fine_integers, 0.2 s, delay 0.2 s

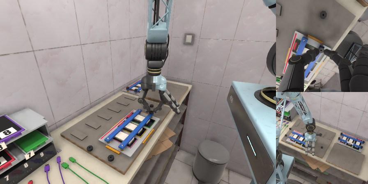R 456 -153 77, -1 0 -100, -96 -27 0, 13, tips 0 -21 176, 30 123 159, 0 16 178, -30 119 162. Camera 309 418 447, 33 -84 -43, -93 -37 1
45642,-15320,7716,-25062,18933,115,1284,0,-2052,17646,3034,12253,15903,0,1562,17793,-3034,11900,16198

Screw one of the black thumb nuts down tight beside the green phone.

45846,-15578,7786,-30874,5848,76,972,0,-1788,17590,3034,12597,15598,0,1653,17826,-3034,12101,15978
